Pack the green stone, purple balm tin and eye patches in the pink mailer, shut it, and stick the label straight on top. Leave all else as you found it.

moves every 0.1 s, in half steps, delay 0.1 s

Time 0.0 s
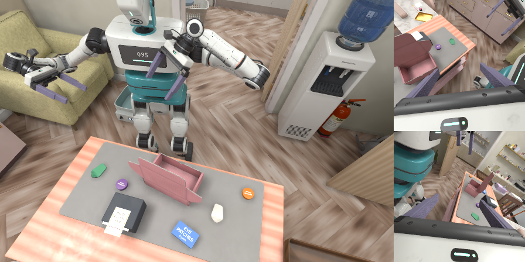C553 R374659420588539472485467407128e327676499 L464640412445579471439486578128e564626416

hold
B499500502
B498500507
B496500515
B493500523
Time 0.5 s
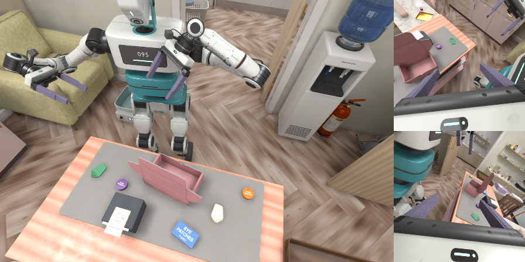C553 R375659420588539473487467407128e327676498 L466640413446579471438486577128e564626418

B490500530
B489500537
L501500501 B487499543
R501500499 B485499549
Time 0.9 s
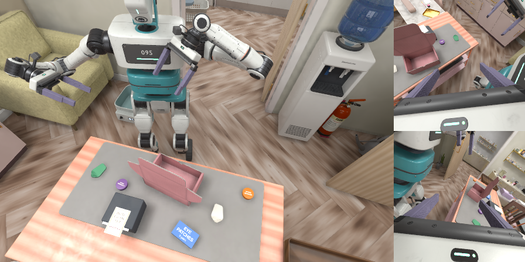C553 R383659417590539482496467406128e327676491 L474640419449579465431486571128e571626432

B483499555
B481499561
R501500499 B480499566
B479499570
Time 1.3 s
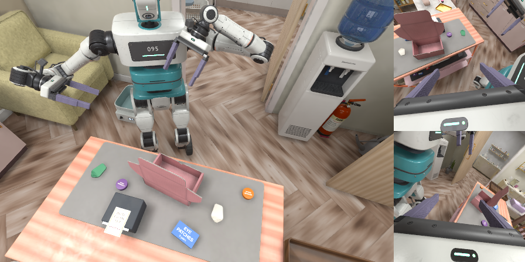C553 R397659414592539499513467407128e328676478 L486640432456579457419486558128e579626460

B478498574
B477498577
B476498579
L501500501 B475498581
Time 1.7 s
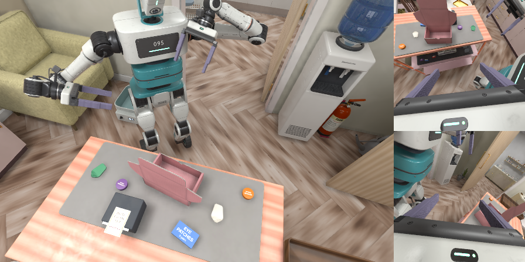C553 R415659413590539520534467412128e334676460 L498640452467579448408486538128e582626500

B475498582
B475498582
R500500500500500500500 B475498582
B476498581
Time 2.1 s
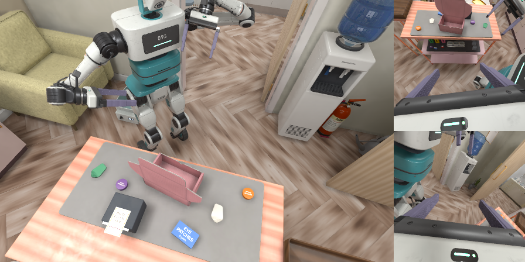C553 R435659418582540542555467423128e345676443 L506640476481579441402486514128e575626544

B476499579
B477499577
B478498574
B479498571
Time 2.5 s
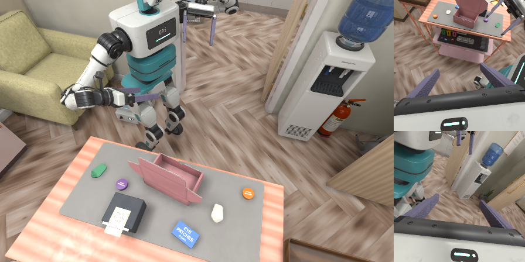C553 R453659428569540560572467439128e359676430 L507640501496579438401486489128e558626584

B480499566
B481499561
B483499556
R499500499 L500500497 B484499551
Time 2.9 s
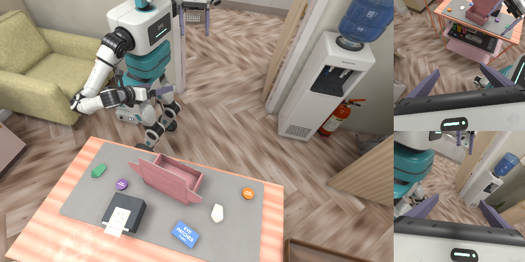C553 R465659438556540573583467455128e373676421 L504640521508579439406486470128e536626613

L500500497 B486500544
B489500538
B491500531
B493500524
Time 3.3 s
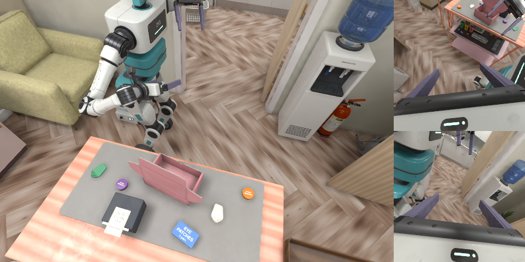C553 R472659446546540579588467466128e384676417 L499640533516579440410486458128e519626629

R499500499 B495500516
R499500499 L500500497 B497500509
B501500502
B507500499
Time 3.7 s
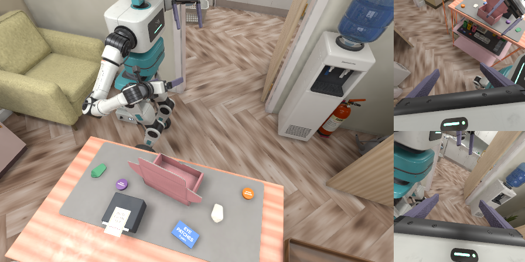C553 R474659449543540581589467469128e388676416 L498640537519579441412486454128e511626635

B515500499
B523500499
B532500498
B539500497
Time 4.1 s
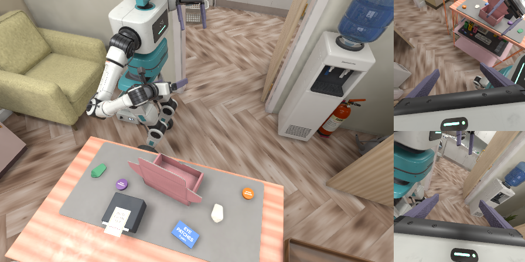C553 R480659447543540581589467469128e393676415 L505640534518579441412487455128e517626633

B546500497
B551500497
B557499496
B561499496
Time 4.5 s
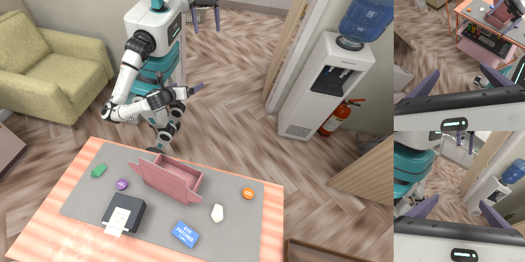C553 R500659440544540581589467468128e411676410 L525640527518579441412487455128e537625626

B565500496
B567500495
R500500500 B569500495
B569500495
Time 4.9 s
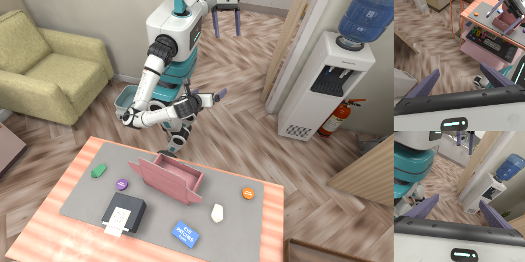C553 R526659430545540580588467467128e436676401 L553640517517579441411486457128e565626616

B569500495
B568499496
B566499496
L500500500 B562500496
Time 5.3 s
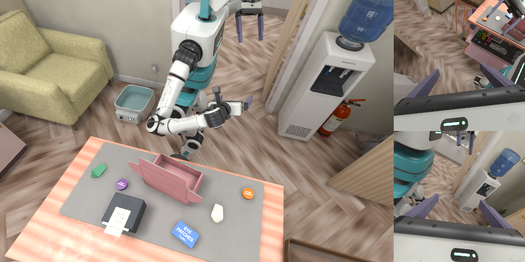C553 R554659420546540579588467466128e464676392 L582640506516579441410486458128e596626605

B557500496
B552500496
B547500497
B540500497
